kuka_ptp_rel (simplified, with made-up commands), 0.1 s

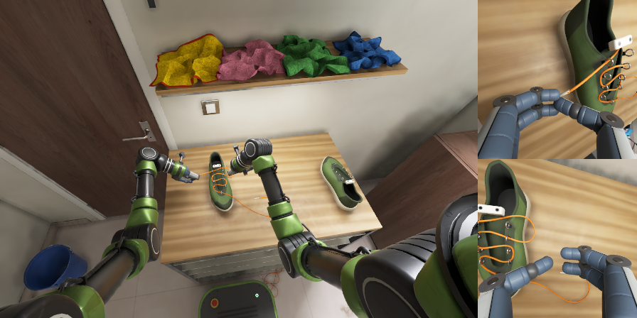R joints -10 13 97 29 -94 86, 599 -103 1033, 36 -13 -92, 20 -96 21, 10, tips 0 -14 129, 12 13 131, -12 13 131. L joints 6 26 62 58 -104 66, 613 129 979, 8 -37 -92, -37 -87 32, 0, tips 0 4 128, 12 -5 131, -12 -4 130. Torso joints 790. Base. Camera 109 -11 1787, 59 -9 -80, -15 -99 0

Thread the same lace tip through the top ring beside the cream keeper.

R: GRIP(10.5)
L: PTP_REL {A1 0.91, A2 -0.91, A3 1.79, A4 -6.09, A5 -1.76, A6 -3.85}
L: GRIP(0.4)
